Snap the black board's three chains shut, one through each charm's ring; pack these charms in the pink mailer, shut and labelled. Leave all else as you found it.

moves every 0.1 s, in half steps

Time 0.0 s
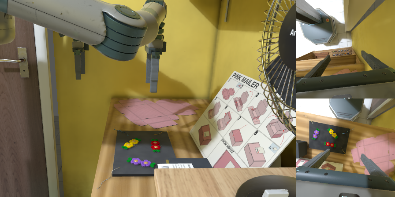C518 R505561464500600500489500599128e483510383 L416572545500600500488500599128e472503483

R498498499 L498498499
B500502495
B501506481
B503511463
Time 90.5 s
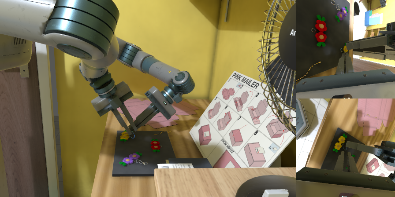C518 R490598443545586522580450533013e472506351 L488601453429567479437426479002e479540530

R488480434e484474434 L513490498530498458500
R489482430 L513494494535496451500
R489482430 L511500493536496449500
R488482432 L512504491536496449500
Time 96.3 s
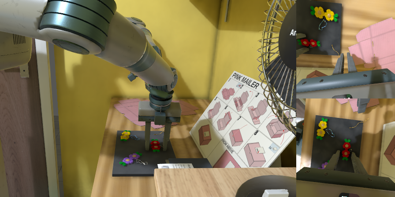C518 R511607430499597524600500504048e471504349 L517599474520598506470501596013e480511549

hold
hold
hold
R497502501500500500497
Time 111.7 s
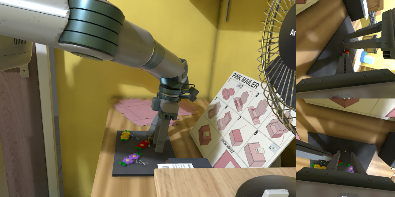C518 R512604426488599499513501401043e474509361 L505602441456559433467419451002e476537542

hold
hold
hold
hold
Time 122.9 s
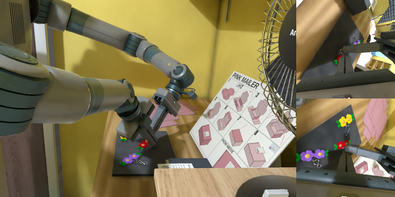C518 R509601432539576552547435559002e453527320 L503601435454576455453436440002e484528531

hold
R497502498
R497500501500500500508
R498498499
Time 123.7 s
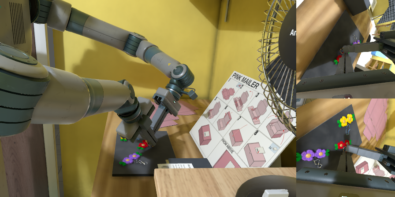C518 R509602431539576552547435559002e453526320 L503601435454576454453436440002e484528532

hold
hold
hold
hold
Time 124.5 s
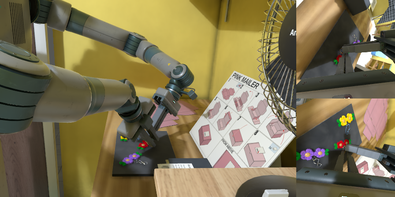C518 R510601431539576552547435560013e453526320 L503601435454576454453436440002e484528532

hold
R498494496
R498484485
R497474470 L500498500504500498500
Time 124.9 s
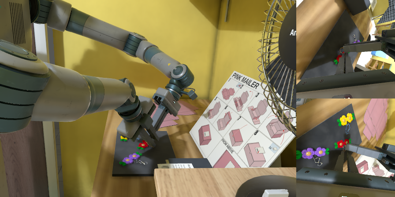C518 R510600430539576551547435560013e453525320 L503601435454576455453436440002e484528532

R495474450e485466463 L503494499517500492500
R493478438e479462454 L507490497531498484500
R493480430 L511490493542498481500
R490482431502500501500 L513494489546498479500
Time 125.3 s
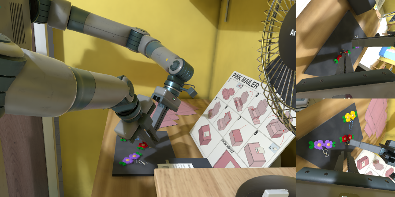C518 R509597420539576552547435560013e449520312 L504600434461586468449451430002e487522528

R489482433 L514500488546498479500
R491482434 L516504486547498477500e532444412
R491482434 L517506487547498477500
R490482435 L514512488546498479500
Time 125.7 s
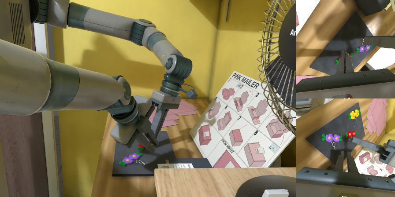C518 R508594408539576552547435559013e443515304 L507601432473596493445478419002e493513514

R489484437e471462463 L511524490543496479500
R492486448 L507532492536498480500
R495490466 L504524498523498486500
L502512501
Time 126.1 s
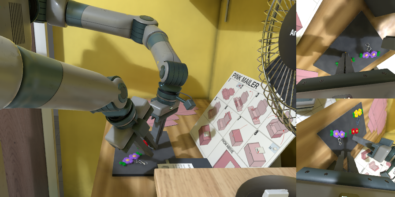C518 R507592400539576552547435559013e438510298 L508606430482598510445498417002e494510500

hold
hold
hold
hold
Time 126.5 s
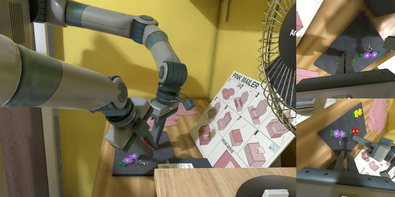C518 R507592399539576552547435559013e438509298 L509606431483598511445500416002e495510499

hold
R498498503
hold
hold
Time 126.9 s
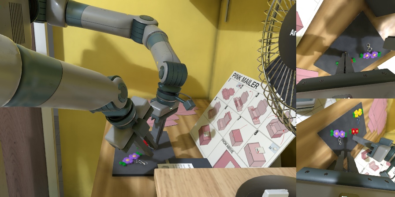C518 R507592400539576552548435559013e438509298 L509606431483598511445500416002e495510499

R498498503
hold
hold
hold
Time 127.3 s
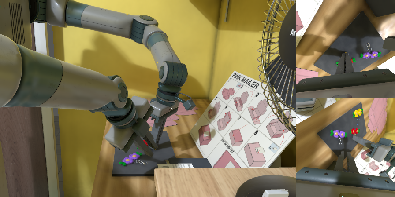C518 R507592400539576552548435559013e438509298 L509606431483598511445500416002e495510499

hold
hold
L497500501500500500511
hold
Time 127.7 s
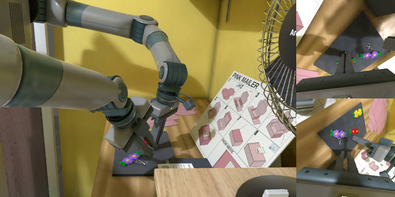C518 R507592400539576552548435559013e438509298 L509606431483598512445500416013e495510499

hold
hold
hold
L501480498
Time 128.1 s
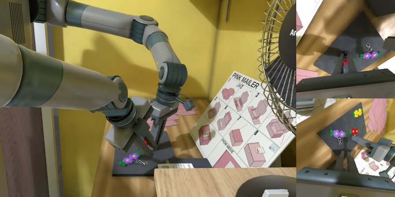C518 R507592400539576552548435559013e438509298 L509606431483598512445500416013e495510499

L505460499
L508438514
L508428537
L511432567
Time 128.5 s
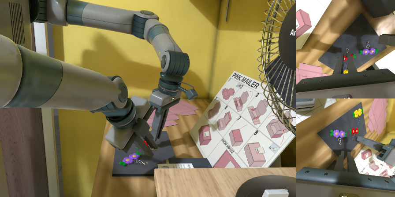C518 R507592400539576552548435559013e438509298 L510597433483598511445501416013e495505501

L513444590
L512464577
L506482548
hold
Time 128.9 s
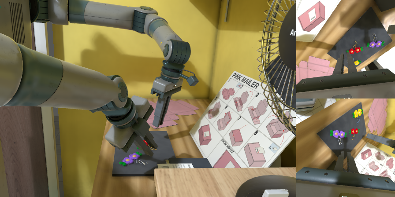C518 R507592400539576552548435559013e438509298 L512591445483598511445500416013e494500513

hold
hold
hold
hold
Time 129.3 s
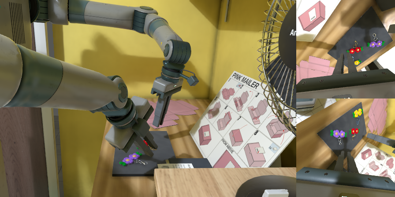C518 R507592400539576552548435559013e438509298 L512591445483598511445500416013e494500514

hold
L498498503
hold
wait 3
B503500507
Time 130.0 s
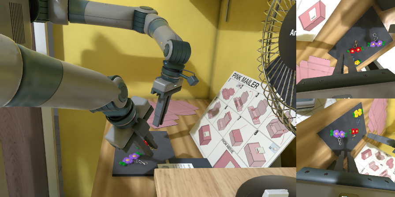C518 R507592400539576552547435559013e438509298 L512591445483598512445500416013e494500514

B509502523
B516503541
B522504554
B524505559
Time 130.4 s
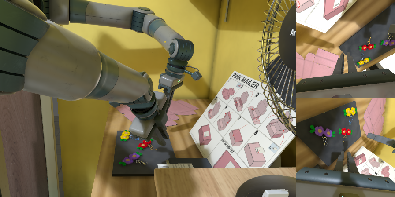C518 R519592420532576557539435565013e460509307 L518591465482598509457501410013e492500528

B523505557
B519504548
B513503533
B505501515
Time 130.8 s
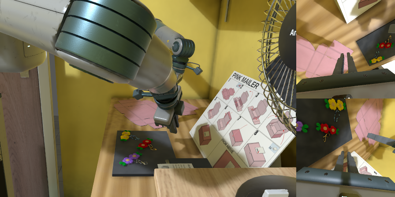C518 R527592439525576560531435570013e486509323 L521591485480598507468500405013e486500547

hold
hold
hold
hold
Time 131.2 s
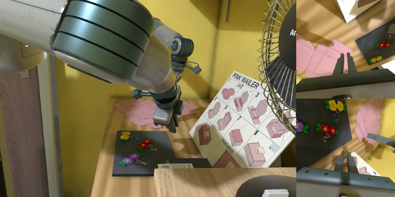C518 R527592440524576560531435569013e487509324 L520591485481598507468500405013e486500547

hold
hold
hold
hold
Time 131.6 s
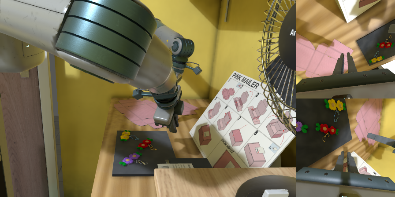C518 R527592440524576560531435570013e487509324 L521591485480598507468500405013e486500547

hold
hold
R469498535488490497527 L494506522500494504537
R439496570473482495500 L488512542500490512500
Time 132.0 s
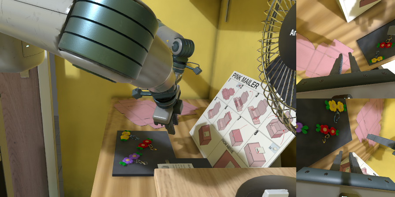C518 R525592442523578558529437572039e487509325 L520591486479598507470500405040e486500547

R415496598462474493500 L484516561500486516500
R410500607459470494500e577468654 L485520568501484517500
R407504607458468496500e573458668 L483520567501484517500
R406508604460468497500e562462683 L484518565501484517500
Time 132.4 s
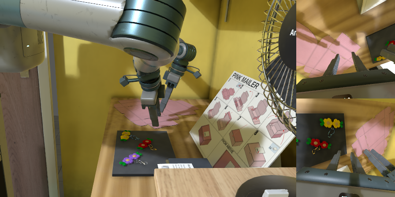C518 R510592460517589543513455588040e499505347 L518595497469595505479498402050e483504552

R406512604461468499500e549464693 L483518562503486518500
R407518603462466500500 L482518564503486518500
R407524603463466503500 L483518562504486516500
R407530603465464504500 L484518565504484516500
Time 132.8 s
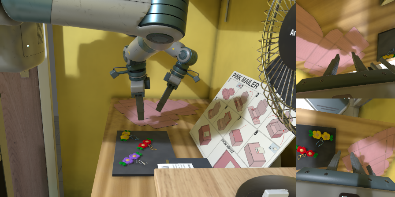C518 R497595475511596527497473596040e506500380 L516598507460592503486497401050e481507556

R405534602466464505500 L484520565506484518500
R406538600465464507500 L482520564506486518500
R410540595467466508500 L481520561504486516500
R417540587471468508500 L482518557503488514500
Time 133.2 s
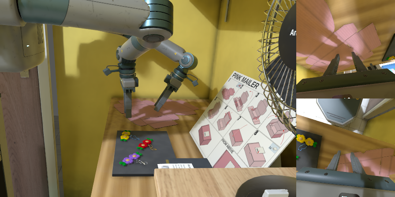C518 R480603495503600506475495597040e502502412 L513602519450586501496499400050e479510558

R440528560482478506500 L485514540
R468514530491488504500 L490506520502496504500
hold
hold
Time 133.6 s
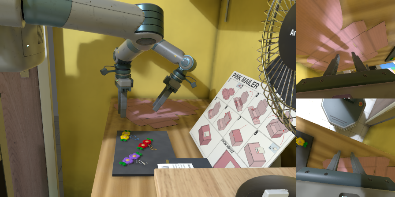C518 R475606501500600499468501595040e497505426 L512604523447585500499500400050e478512559

hold
hold
R497498501
hold
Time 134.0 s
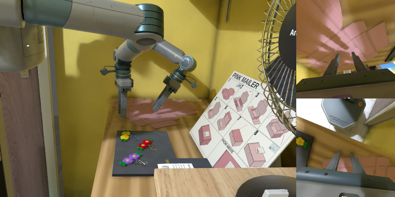C518 R475606501500600500468500595040e497505426 L512604523447585500499500400050e478512559

R496496500 L497496498
L496496500
R497504501 L497506501
R498514499 L497518501
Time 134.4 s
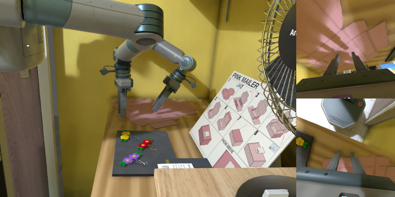C518 R474606501500600500468500595040e497505426 L511604523447585500499500400050e477512559

R498524499 L498530499
R498524499 L498532496
R503518502 L498522496
R510508503
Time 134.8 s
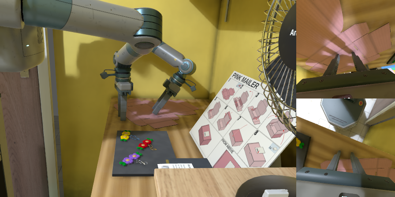C518 R474610501500600500468500595040e496508427 L511608523447585500499500400050e478514558

R513502506
R515500507502500501500
R513498506508502502500
R510494503516502508500
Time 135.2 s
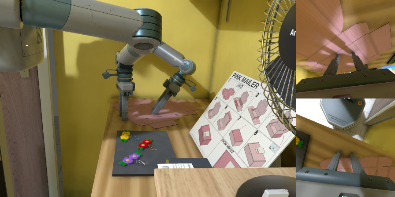C518 R476610502498600501468498595040e496509426 L511608523447585501499500400050e478515557

R508492502522500511500
R508490502523500512500
R510488503521500508500 L497510498
R510484503516502505500
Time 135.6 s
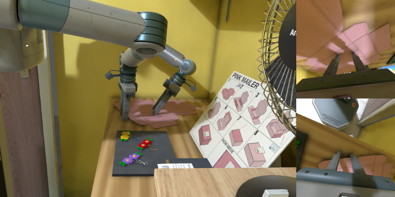C518 R476608502491599513468485594040e499511417 L512608523447585501499500400050e478515557

R511480505512502503500
R511480505511498502500
R513486506508480498500
R515490507509462494500
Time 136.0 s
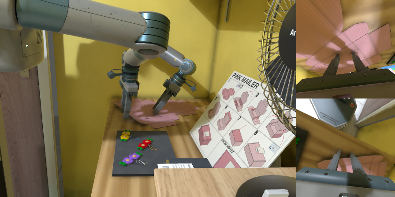C518 R477606503489598517463480591040e501511413 L512608523447585501499500400050e478515557

R511494505506454490500
R504494500506458490500
R500486500501476494500
R506476501498494496500
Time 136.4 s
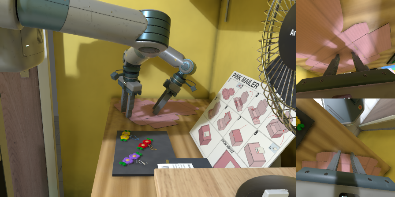C518 R479605504490598518444480580040e501510413 L512608523447585501499500400050e478515558

R518470509496510500500
R528468515496516502500
R535472519504516505500
R540476522509510508500
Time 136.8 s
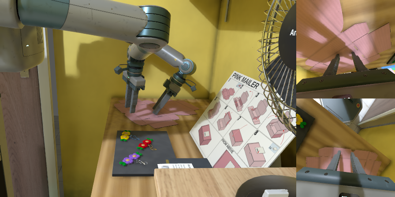C518 R483600506490598517450481584040e501507415 L512608523447585501499500400050e478515558

R542486523512506507500
R544496524
R542506523
R540516522
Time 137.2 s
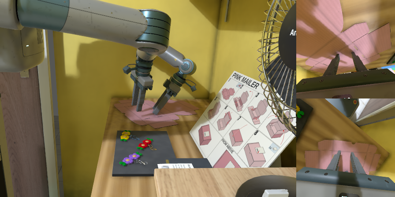C518 R491600510487597522453475584040e501509414 L512608523447585501499500400050e478515558

R535522519
R530526516
R523526512
R516526508
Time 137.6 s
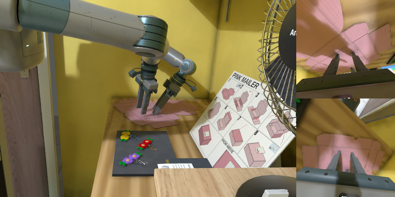C518 R496604513487597522453475584040e499513417 L512608523447585501499500400050e478515558

R510518503
R500506500 L495508497
R488482493 L495498497
R474460484 L495486497
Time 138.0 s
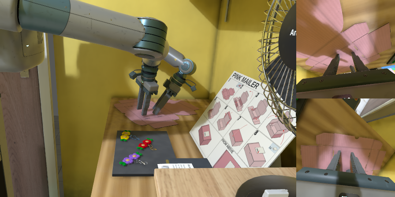C518 R496604513488597522453475584040e499514418 L512608523447585501499500400050e478515558

R459446475e516460474 L495474497
R444442466e517454468 L497466498
R429438459e517448464 L497470498
R427438458
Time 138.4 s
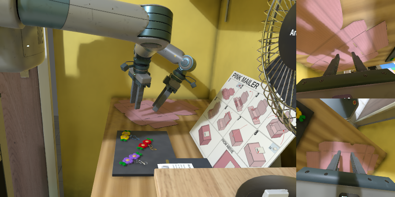C518 R487595508488597523453475584040e502506412 L511603523447585500499500400050e477512560

R447454468
hold
R488492493
hold
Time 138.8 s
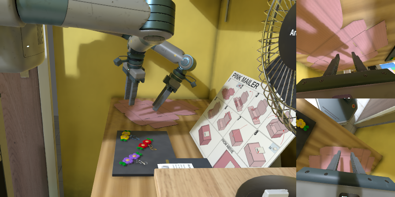C518 R482591505488597522453475584040e503501410 L511603523447585500499500400050e477512560

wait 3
R498498496 L498498496
R499498495
hold
hold
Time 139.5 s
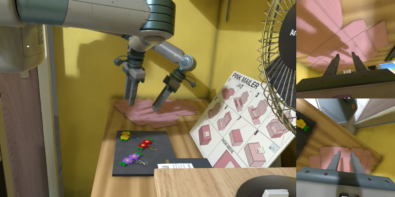C518 R482590505488597522453475584040e503501409 L511603523447585500499500400050e477512560

hold
R498498499
hold
R496502495498502499500 L499496497
R483528482487512494500 L507488492501500503500
R468556471474524489500 L512482488502502504500
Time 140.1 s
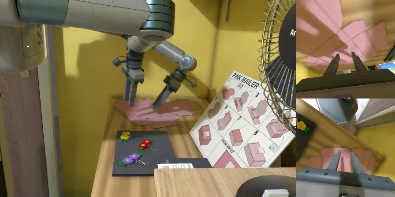C518 R481593504490598519455479587040e503501410 L512602523447584500499500400050e478512559

R458576472465530484500 L504490493502502501500
R459576482464528483500 L493504503499500497500
R470552491473520486500 L487510506
R484526495
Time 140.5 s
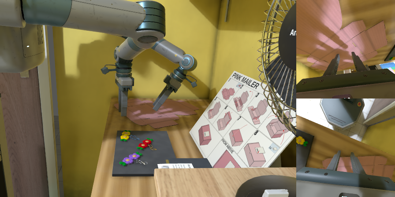C518 R475604501500600501468499595040e498503424 L512603523447585500499500400050e478512559

hold
hold
hold
hold
